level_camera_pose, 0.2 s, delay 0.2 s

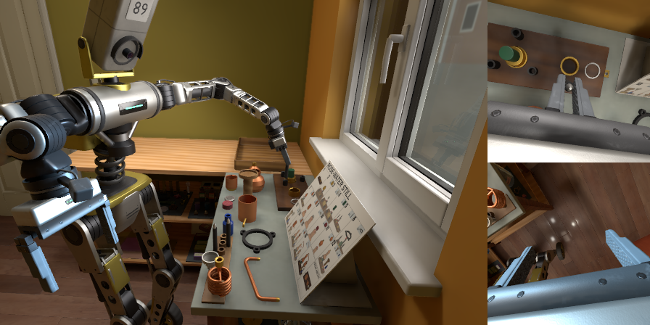R -261 317 368, 19 98 -7, -34 0 -94, 110. L 195 406 1084, 42 91 -4, -9 0 -100, 13. Base. Camera 579, 1 36 93, 100 -2 0
R435579342519598493466500406110 L549601521542591496491500400013 B500500500

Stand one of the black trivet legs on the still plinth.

L564604541542591504508500400000
